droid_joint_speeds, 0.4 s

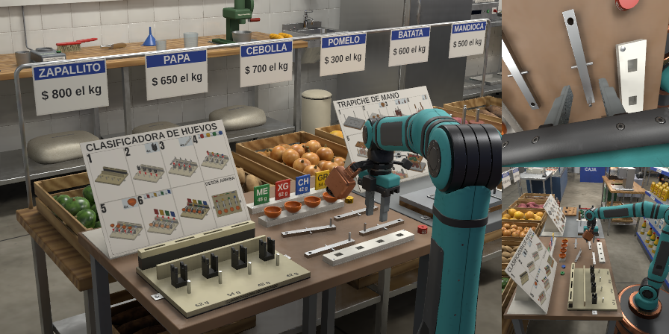R joints 21 -6 112 0 74 -120, 550 -188 51, 0 0 -100, -99 -15 0, 42. Camera -842 872 767, 85 -42 -32, -44 -90 0

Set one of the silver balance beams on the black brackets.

[0.00, 0.04, 0.13, 0.00, -0.17, 0.00, 0.69]
